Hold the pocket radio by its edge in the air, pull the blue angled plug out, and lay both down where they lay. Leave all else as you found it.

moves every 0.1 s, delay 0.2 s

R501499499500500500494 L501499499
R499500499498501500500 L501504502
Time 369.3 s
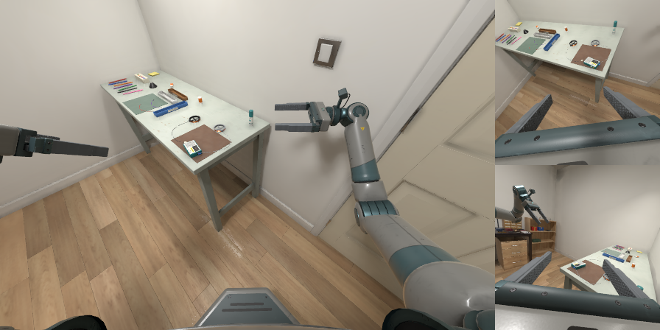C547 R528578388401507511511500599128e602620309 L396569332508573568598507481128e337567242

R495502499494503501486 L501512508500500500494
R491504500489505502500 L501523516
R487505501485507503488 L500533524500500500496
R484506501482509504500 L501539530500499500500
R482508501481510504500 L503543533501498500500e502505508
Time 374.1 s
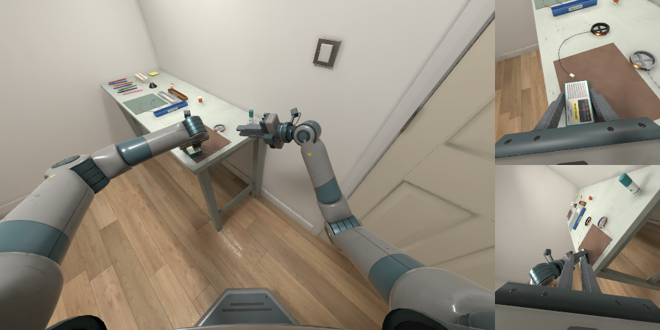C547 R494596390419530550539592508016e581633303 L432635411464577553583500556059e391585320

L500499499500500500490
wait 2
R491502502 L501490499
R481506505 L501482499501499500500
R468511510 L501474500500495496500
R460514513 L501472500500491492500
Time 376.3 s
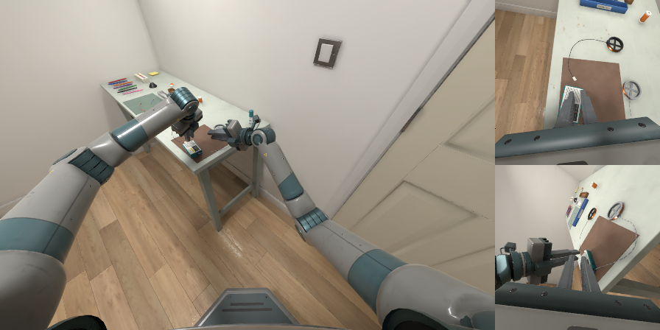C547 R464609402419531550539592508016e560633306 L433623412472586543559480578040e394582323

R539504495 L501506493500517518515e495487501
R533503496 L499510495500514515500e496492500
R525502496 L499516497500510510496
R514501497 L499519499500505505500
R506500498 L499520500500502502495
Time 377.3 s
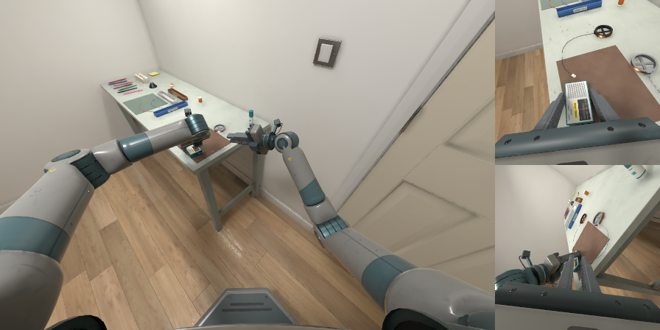C547 R483612400419530550539592508016e573635302 L432634410461576552580500560059e392582322

L500506499500500500490
hold
R500499500
hold
hold
L500499500
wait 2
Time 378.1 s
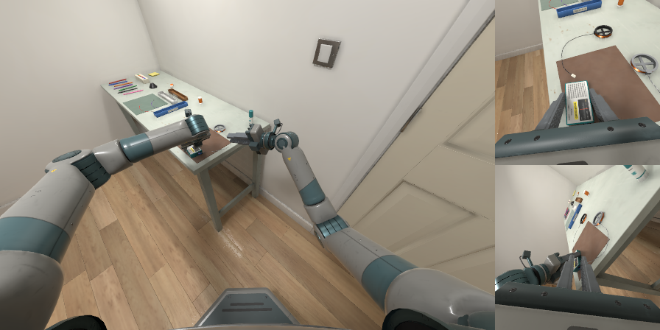C547 R483612400419530550539592508016e573635303 L432634410461576552580500560059e392582323

hold
hold
hold
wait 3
L500498499500500500510
L500498499500500500508
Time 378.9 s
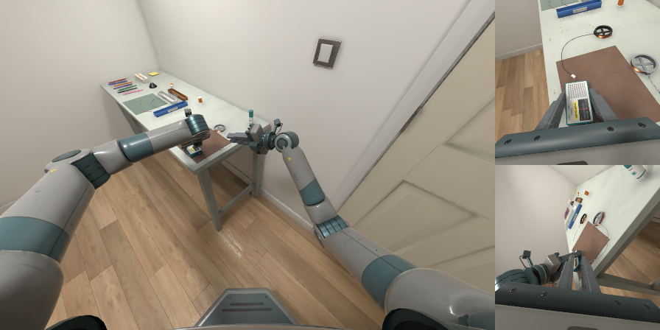C547 R483612400419530550539592508016e573635302 L432634410461576552580500560059e392582322

hold
L501499499
hold
L501499499
L501499499500500500460
L501498499500500500460
R500499499 L501498499500500500490
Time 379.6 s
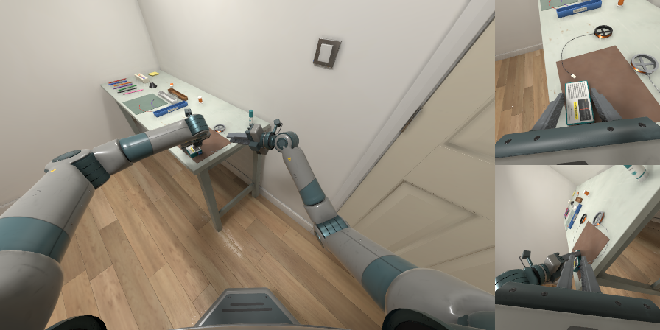C547 R483612400419530550539592508016e573635302 L432634410461576552580500560059e392582322

R495499500 L501492499500500499490
R488499502 L500485499500499499490
R479499503 L500478499500495495500
R473499504 L501476500500490491500
R467499505 L502479502500487487500
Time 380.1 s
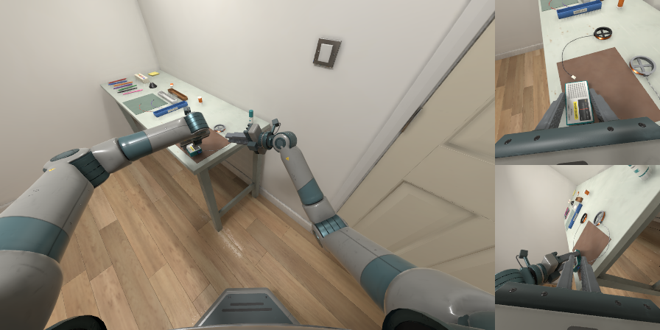C547 R478612401419530550539592508016e570635303 L432629410462578550578497563059e392581322

R463499507 L503484503499485485500
R460499507 L502487503500484484500
R460499507 L502488503500484484500
R464500506 L503489502500485485500
R470499505 L503489502500486486500
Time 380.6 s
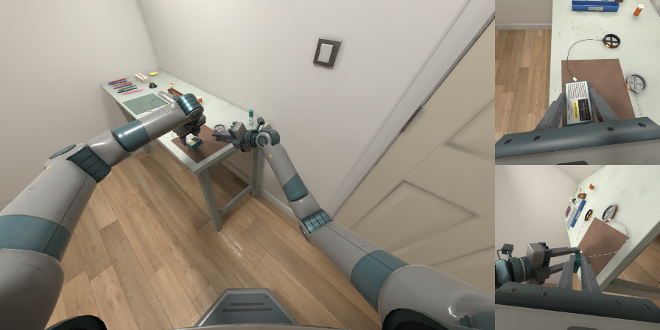C547 R461612404419531550539592508016e558632307 L433623412471586542559482579059e393579324

R477499504 L503490502500488488500
R483499502 L502492501500491491500
R490499501 L502495500500494495500
hold
R500498499500500499500
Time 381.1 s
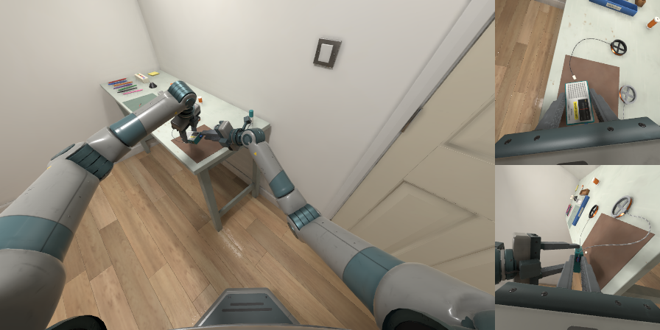C547 R452613406419531550539592508016e550629309 L434620413478590538543475586059e395579324

R501498499
hold
hold
R500501499501500501500
R499502500
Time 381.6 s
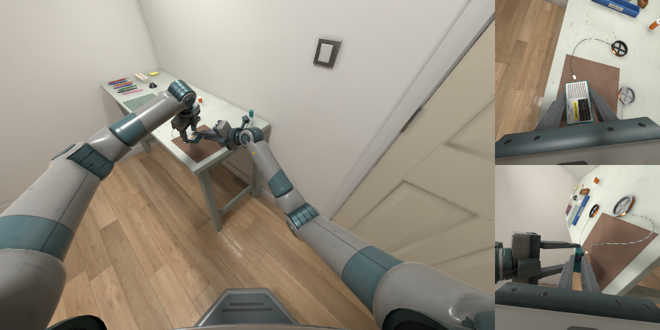C547 R452612406419531550540591508016e550629309 L434620413478590537542474587059e395579325

R498504500501500502500
R497503501
R496502502
R496501502
R496500502
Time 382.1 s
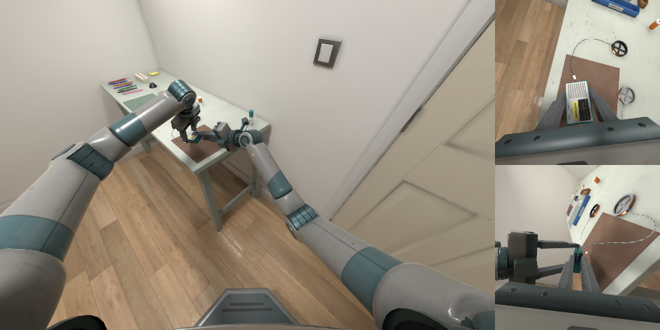C547 R450614407419529550538592509016e549629308 L434620413478590537542474587059e395579325

R496500501
R497500501
R498500501
R499499501
R498499501
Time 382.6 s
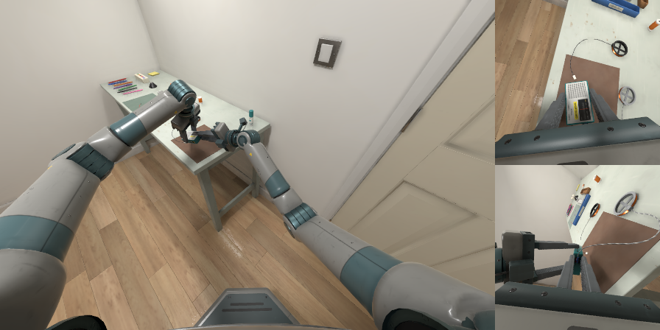C547 R449615408418529550538592509016e547629309 L434620413478590537542474587059e395579325

R501498499 L501498499500500500500
hold
hold
hold
hold
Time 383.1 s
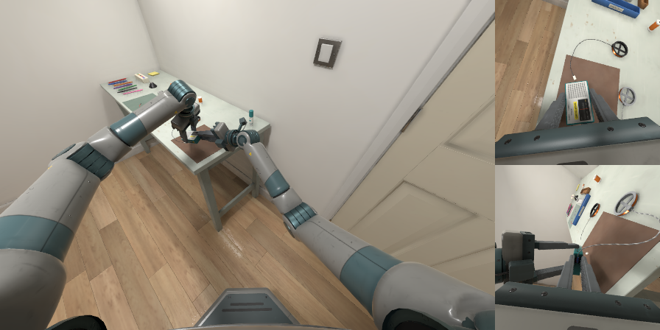C547 R448615408419529550538592509016e547628309 L433620413477590537542474587059e395579325

hold
hold
R500499499500500500484
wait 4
R502498499
R503498498
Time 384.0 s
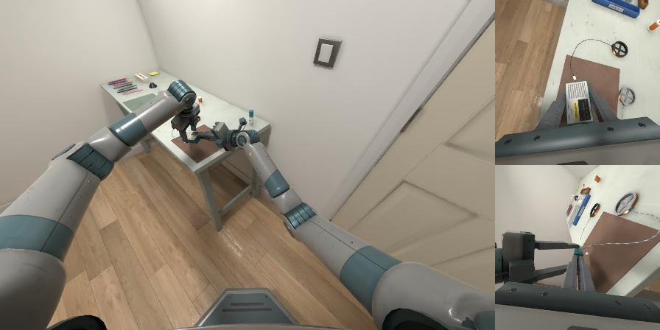C547 R448615408418529550538592509004e547628309 L433620413477590537542474587059e395579325

R505497497
R506497496
R507496495
R509496494
R510495493
R511495492
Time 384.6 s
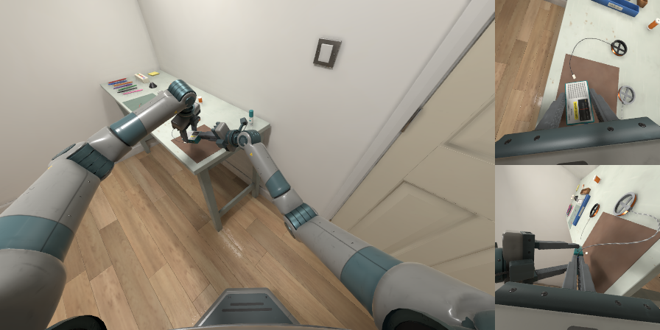C547 R450614407419529550539592509003e548629308 L434620413478590537543474587059e395579325

R510496493
R508496495
R506497496
hold
hold
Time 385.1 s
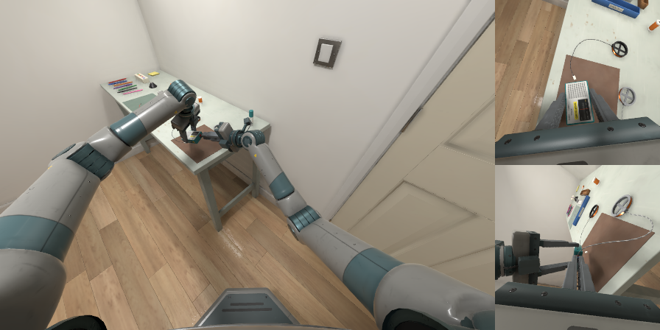C547 R454613405419529550539592509003e551631307 L433620413477590537542474587059e395579325

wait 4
R501498499
hold
hold
R505501497501499496500 L501501497500505504500
R510505494503498491500 L500504496501510509500
R517510491505496485500 L500507494501515514500
R521513488505495481500 L500510493501519518500
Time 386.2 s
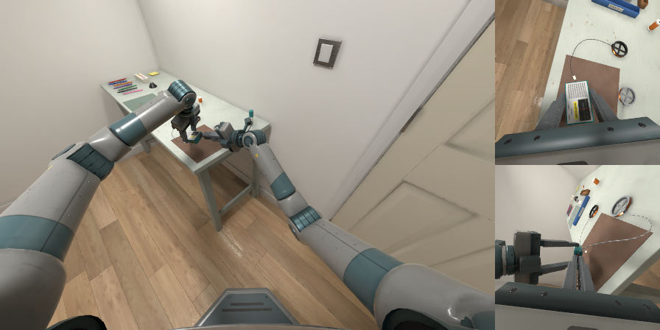C547 R455614404419532550542590510003e553630308 L433621413475589539548476585059e394579324

R524515487506493477500 L501511493501522520500
R526516486506493475500 L501513493501524521500
R526516487507493476500 L500515494500521519500
R524514488506494479500 L500518495500517515500
R520511491505495483500 L501519497500510509500
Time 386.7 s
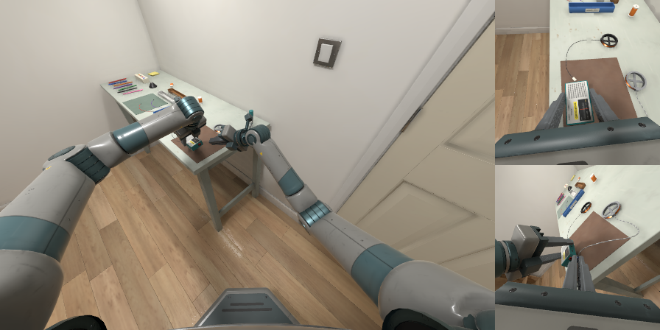C547 R464620399428551547566572522003e563626313 L433626410466580549574491567059e391580322

R515508493503496487500 L501517498500505504500
R509504495501498492500 L501511498
R504501497500499496500
hold
hold
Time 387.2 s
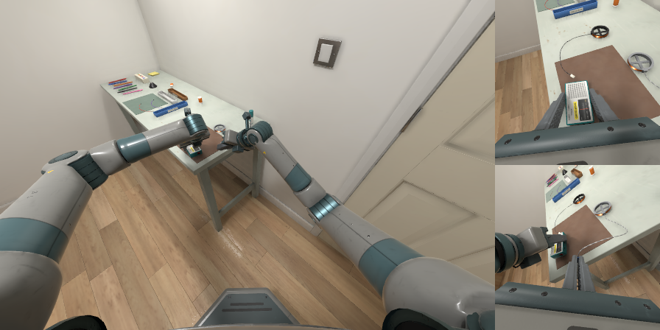C547 R471624396438563546578555530003e568623315 L433633410463577553582500557059e391583321

hold
hold
R501499499501500500500 L501499500501500501527
R501500499
hold
L501498498
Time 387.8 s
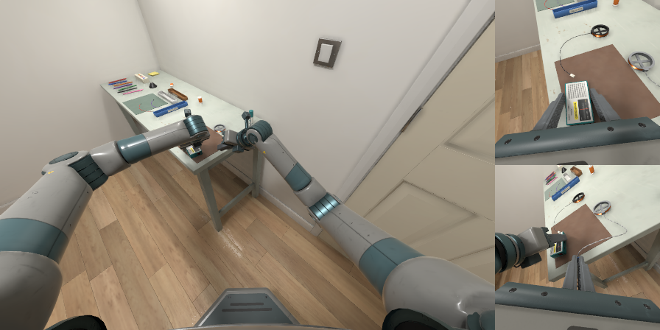C547 R471624396438563547578555530003e568623315 L433634410463576553582500557086e391583321

L502489495
R500499499 L504479492
R495500498501499496500 L502466486
R489501496503498491500 L496459480500500500513e487476499
R481502494505496485500 L481459473e473474490
